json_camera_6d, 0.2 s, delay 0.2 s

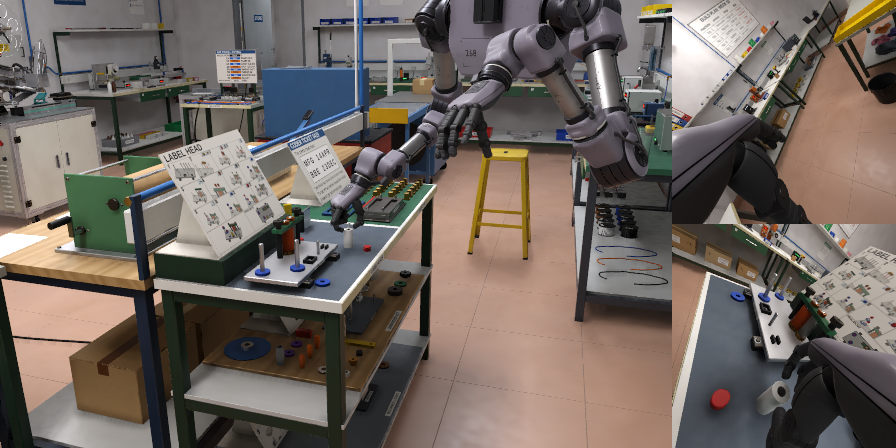R 34 20 1846, 4 96 27, -86 17 -48, 23, tips 16 20 108, 23 72 110, 5 44 74, -11 40 66, -27 37 59. L 246 -137 1177, 1 100 9, 85 -6 53, 96, tips 15 12 123, 26 -105 124, 5 -106 125, -16 -106 122, -40 -102 103. Base. Camera 1424, -2 -95 -30
{"right": {"position": [0.034, 0.020, 1.846], "rotation": [0.510, 0.215, -0.833, -0.859, 0.168, -0.483], "gripper": 0.023, "thumb": [0.016, 0.020, 0.108], "index": [0.023, 0.072, 0.110], "middle": [0.005, 0.044, 0.074], "ring": [-0.011, 0.040, 0.066], "little": [-0.027, 0.037, 0.059]}, "left": {"position": [0.246, -0.137, 1.177], "rotation": [-0.532, -0.071, 0.844, 0.846, -0.062, 0.529], "gripper": 0.096, "thumb": [0.015, 0.012, 0.123], "index": [0.026, -0.105, 0.124], "middle": [0.005, -0.106, 0.125], "ring": [-0.016, -0.106, 0.122], "little": [-0.040, -0.102, 0.103]}, "base": [0.000, 0.000, 0.000]}

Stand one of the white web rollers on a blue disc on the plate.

{"right": {"position": [0.034, 0.029, 1.850], "rotation": [0.510, 0.215, -0.833, -0.860, 0.168, -0.483], "gripper": 0.021, "thumb": [0.016, 0.022, 0.108], "index": [0.023, 0.070, 0.110], "middle": [0.005, 0.044, 0.074], "ring": [-0.011, 0.040, 0.066], "little": [-0.027, 0.037, 0.059]}, "left": {"position": [0.246, -0.137, 1.178], "rotation": [-0.532, -0.072, 0.843, 0.846, -0.062, 0.529], "gripper": 0.096, "thumb": [0.015, 0.012, 0.123], "index": [0.026, -0.105, 0.124], "middle": [0.005, -0.106, 0.125], "ring": [-0.016, -0.106, 0.122], "little": [-0.040, -0.102, 0.103]}, "base": [0.000, 0.000, 0.000]}
